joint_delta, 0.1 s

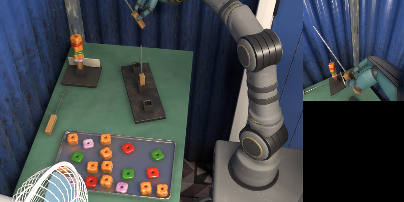R joints 38 11 -22 86 59 58 -13, 456 -309 1029, 56 49 -67, 66 -75 0, 5, tips 12 26 104, 14 49 106, 5 38 53. Torso joints 369. Base. Camera 260 753 1814, 10 -67 -74, -99 -14 0

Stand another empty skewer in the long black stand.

R508473519667674390380495t503525490i505474487m500499501 B500500500
